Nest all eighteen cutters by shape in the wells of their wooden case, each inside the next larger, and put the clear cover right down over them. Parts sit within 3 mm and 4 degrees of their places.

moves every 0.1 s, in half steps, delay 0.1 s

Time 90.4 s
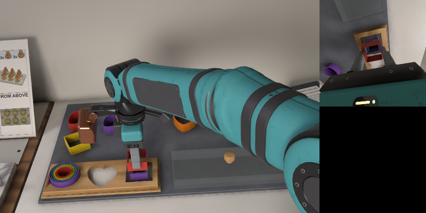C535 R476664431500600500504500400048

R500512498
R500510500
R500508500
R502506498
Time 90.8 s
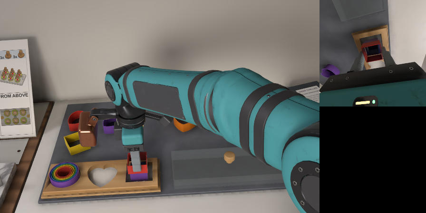C535 R476667431500600500504500400048

R502506498
R500498498
hold
hold
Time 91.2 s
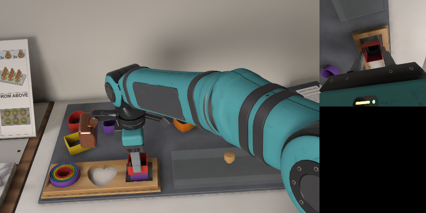C535 R476667431501600500504500400048

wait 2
R502498498
hold
R502494498
hold
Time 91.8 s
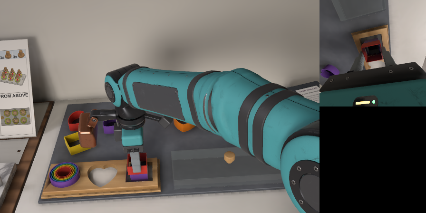C535 R476667431500600500504500400048

R498492498
R496496498
R496498498
R498502498
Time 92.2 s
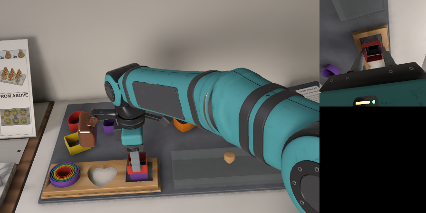C535 R475666431500600500504500400048

R500504498
R502504498
R502504498
R502506498
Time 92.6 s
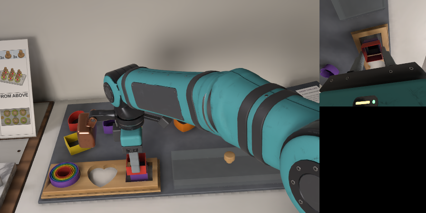C535 R475667431500600500504500400048

R500498498
hold
hold
hold
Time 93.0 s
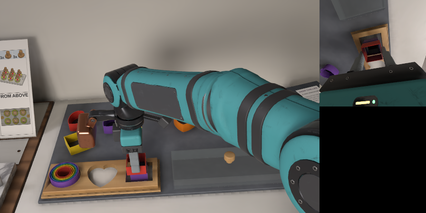C535 R475667430500600500504500400048

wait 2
R500498498
R500496498
R502494498
R506494500500502500500
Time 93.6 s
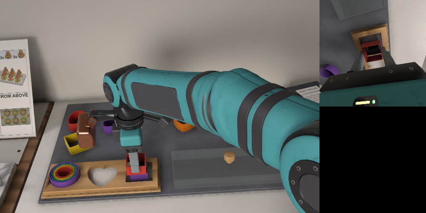C535 R475667430500600500504500400048

R508494500500504500500
R508498500
R506502500
R504504500
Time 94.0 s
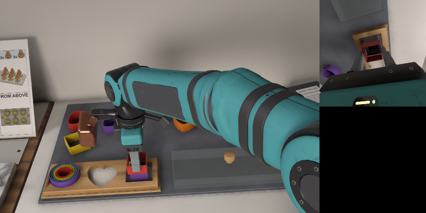C535 R476667431500600500502500400048

R502504500
R500504498
R500508498
R502498498
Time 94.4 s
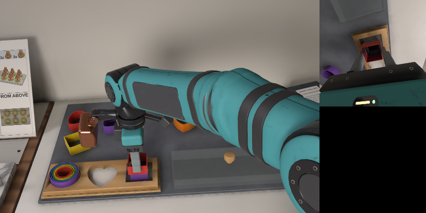C535 R476667431501600500502500400048

hold
hold
hold
hold
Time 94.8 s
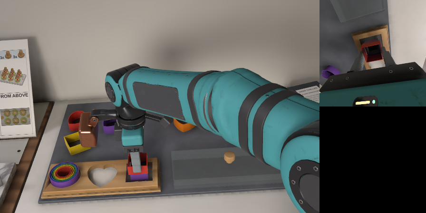C535 R476667431500600500502500400048

hold
R500498498
R500496498
R500494498
R502494498
hold
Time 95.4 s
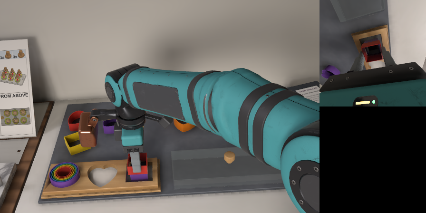C535 R476667431500600500502500400048

R504498500
R502500500
R502504500
R502504498
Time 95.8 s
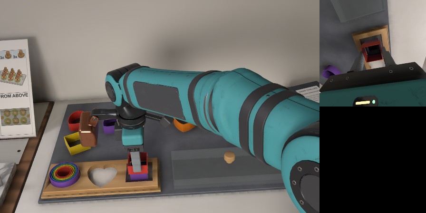C535 R476667431500600500502500400048

R502506498
R502506498
R502508498
R500510498
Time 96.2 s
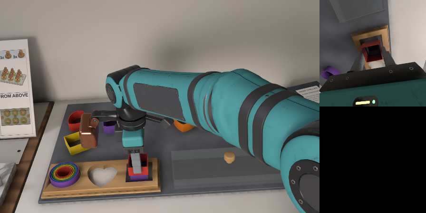C535 R476668431500600500502500400048

R500512498
R500512498
R502514498
R502514498
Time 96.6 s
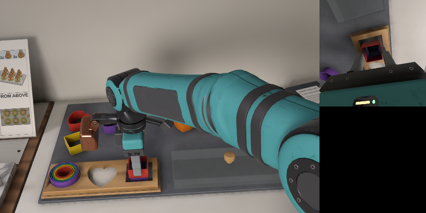C535 R476670431500600500502500400048

R502514498
R502514498
R502512498
R502510500
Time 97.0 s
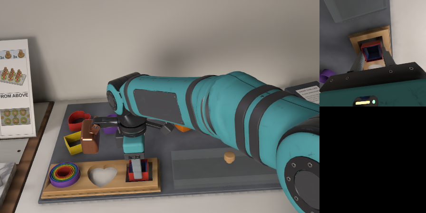C535 R476673431500600500502500400048

hold
hold
R500498498
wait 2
R502498498500500500516
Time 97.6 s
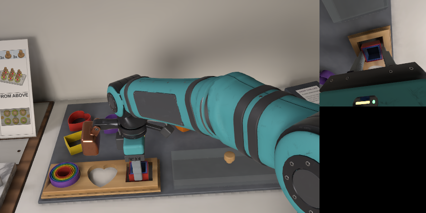C535 R476674431500600500502500400048

hold
hold
hold
R500488498
R500470498
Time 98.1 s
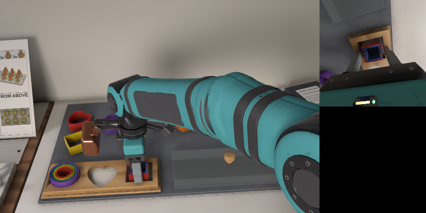C535 R476674431500600500502500400064

R510454508
R535456533
R567468563
R596484594
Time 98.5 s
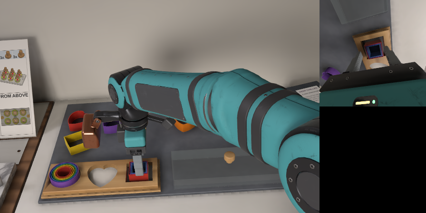C535 R480668434500600500502500400064

R614492613500502500500
R623496621
R628498625
R630498626500502500500
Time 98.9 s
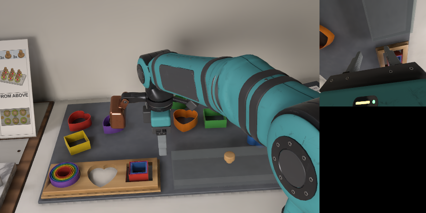C535 R497667452500600500501500400064

R630498626
R631498627
R631500627502502498500
R631500627
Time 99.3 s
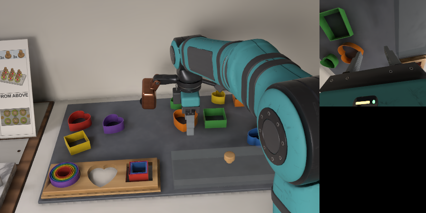C535 R517667472499600499501499400064

R632498626
R630498626500502498500
R630498626
R630500628500502498500
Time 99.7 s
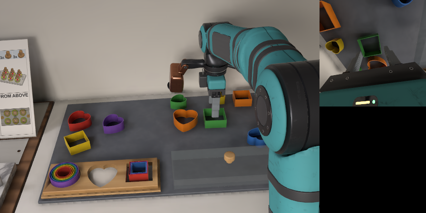C535 R537667491499600499499499400064

R625504623502502498500
R615514613502502498500
R593520591
R561516557
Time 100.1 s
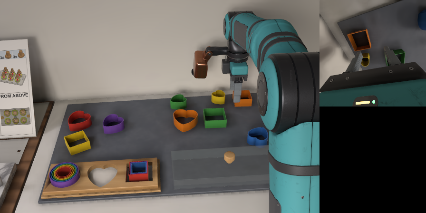C535 R555669509499600499498499400064

R530508530
hold
R502498502
hold
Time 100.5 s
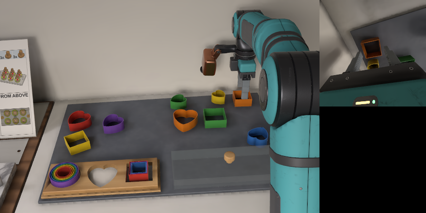C535 R559670513500600500498500400064

hold
hold
hold
R498496498
R496496498
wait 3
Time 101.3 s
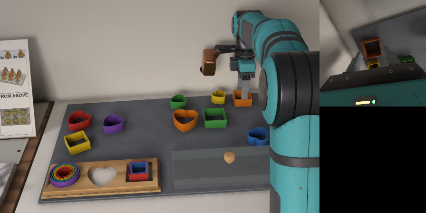C535 R558670513500600500498500400064

R500512498
R500524498
R500532500
R500530500
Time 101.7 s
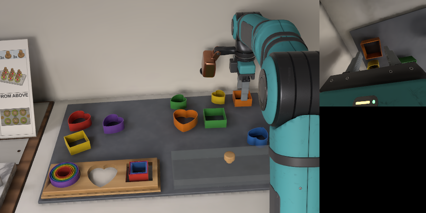C535 R558673513500600500498500400064

R500520498
hold
hold
hold
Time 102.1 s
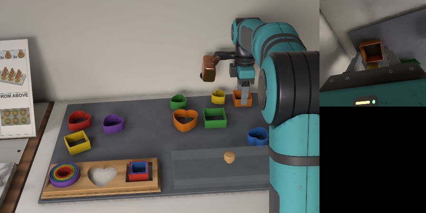C535 R559676513500600500498500400064

hold
R498496498500502500480
hold
hold
hold
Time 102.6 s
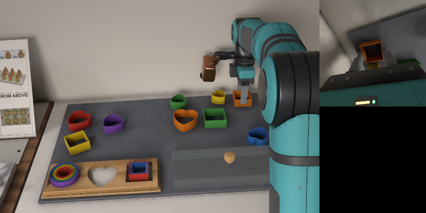C535 R558676513500600500498500400054

R500476500
R500440500500498500500
R486418484
R459424457
R427446425
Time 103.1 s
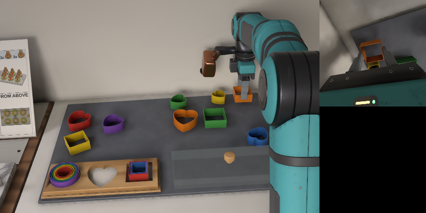C535 R558668513500600500498500400054

R400470400
R384486382500498500500
R376494374
R374496372
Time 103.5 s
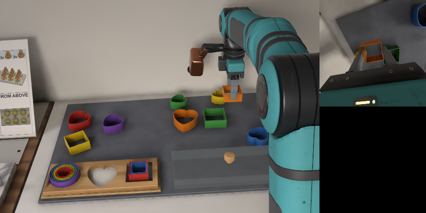C535 R543663498500600500499500400054

R373496371
R373498371500498502500
R371498369
R371498369
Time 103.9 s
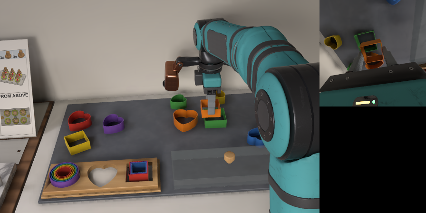C535 R524663479501600500500500400054

R372498368
R372498370498498502500
R372498370
R372498370
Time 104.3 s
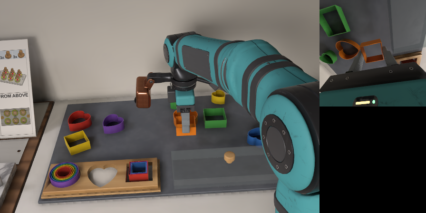C535 R504663459500600500500500400054

R373498369500498502500
R379502375
R391510385
R415514411498498502500
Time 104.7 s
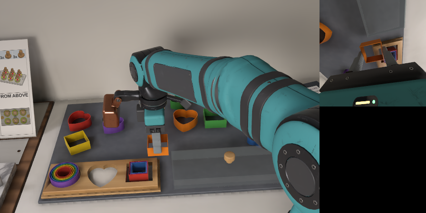C535 R485663440501600501501501400054

R447512445
R474506474
hold
R498500496500500500500
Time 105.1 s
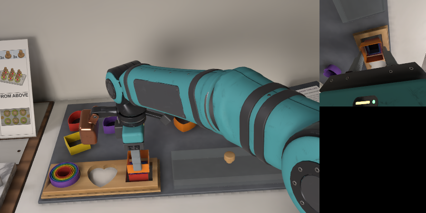C535 R476665431500600500502500400054

R500498498
hold
hold
hold
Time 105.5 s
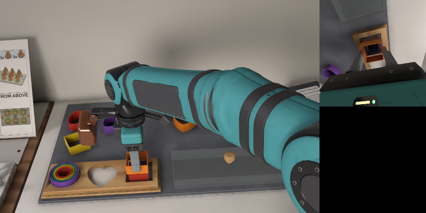C535 R476666431500600500502500400054

hold
R504498500
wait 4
R502498498
R502502498
R500504498
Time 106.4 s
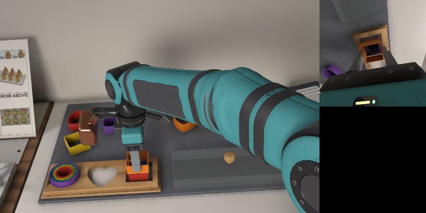C535 R476666431500600500502500400054

R500506498
R500506498
R502504498
R502504498
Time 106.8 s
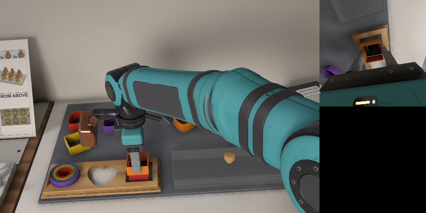C535 R476667431500600500502500400054

R502504498
R502506498
R502508500
R502510500
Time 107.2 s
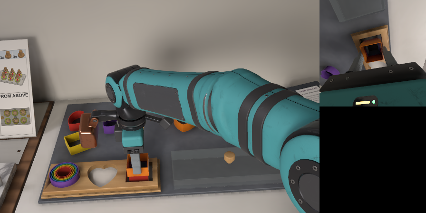C535 R476668431500600500502500400054

R502512500
R502514498
R502514498
R502514498
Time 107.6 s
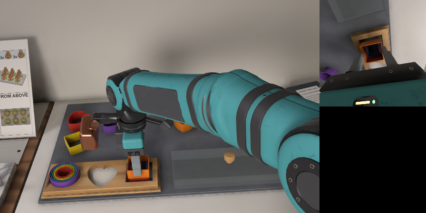C535 R476670431500600500502500400054

R502514498500498500500
R502514498
R500512498
hold
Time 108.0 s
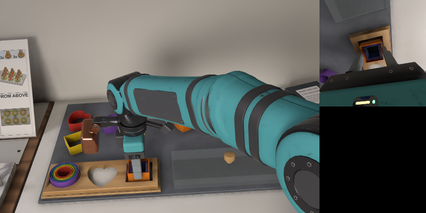C535 R476673431500600500503500400054

R500502500
hold
hold
R502498498500500500517
hold
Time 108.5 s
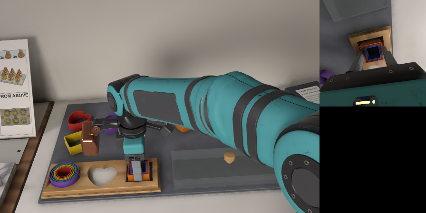C535 R476674431500600500503500400054

R502498498
hold
R502492498
R502472498
R492456506502506500500
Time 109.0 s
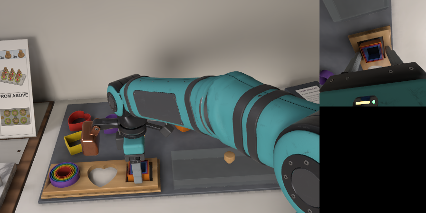C535 R476674431500600499503499400071

R467456525502524500500
R435468548500546500500
R402482572500568500500
R379492588500582500500
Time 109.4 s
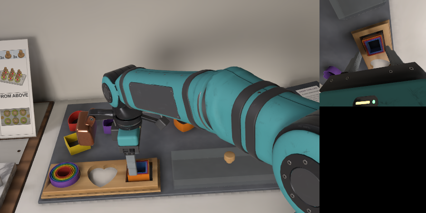C535 R471668435500600500489500401071

R367496596500590500500
R362498600501594502500
R362498600501594502500
R365502598501592502500
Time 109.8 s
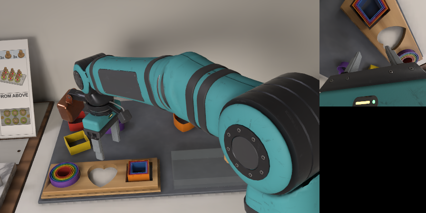C535 R450667450501600499445500417071

R377510590503584500500
R398518576501572501500
R432516548502548501500
hold
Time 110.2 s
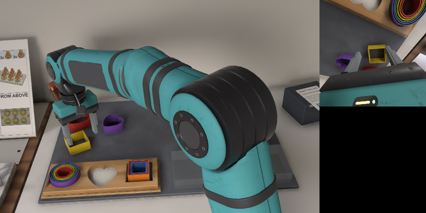C535 R432669464500600499414500448071

hold
hold
hold
hold
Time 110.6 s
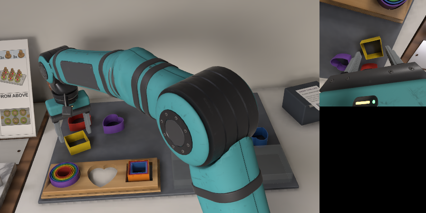C535 R429670466500600500411500455071

R502512501
R503524499
R503532499
R503530499
hold
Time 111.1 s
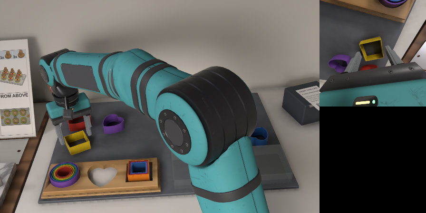C535 R429674466500600500411500454071

R501510498
hold
R501498498
hold
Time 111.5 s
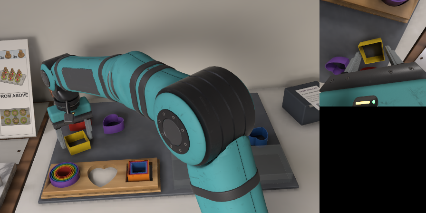C535 R429676466500600500411500454071

hold
hold
R503498499500500500479
hold
hold
